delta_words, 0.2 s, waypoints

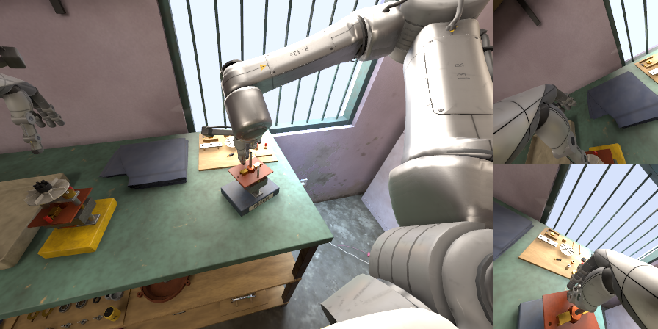R -10 359 449, -2 100 6, 5 -6 100, 3, tips 17 40 134, 26 58 135, 6 61 134, -11 47 60. L -445 221 364, 0 100 0, 46 0 -89, 104, tips 9 10 133, 25 -112 135, 6 -113 135, -11 -113 131. Base. Head -27 41. Camera 496, 0 65 76, 100 0 0

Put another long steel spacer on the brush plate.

R down 5 tipaway 0 close 3t496510496i499495498m501495498r500500500 L near 1 tipaway 0
